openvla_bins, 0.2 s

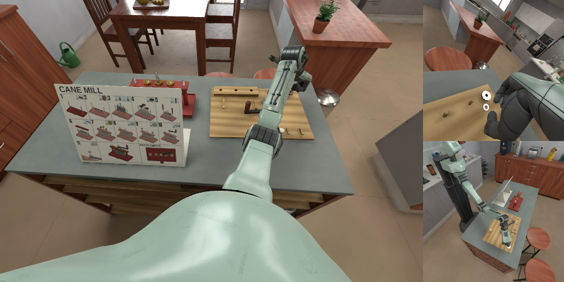R 384 -238 856, 0 56 83, 86 -42 28, 11, tips 22 35 129, 23 78 130, 8 52 88, -13 48 79. Base. Head 11 56. Camera 633, 0 -56 -83

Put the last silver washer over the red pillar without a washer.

131 124 126 128 142 149 32 128 128 128 128 128 128 128 128 129 128 128 128 128 128 128 128 128
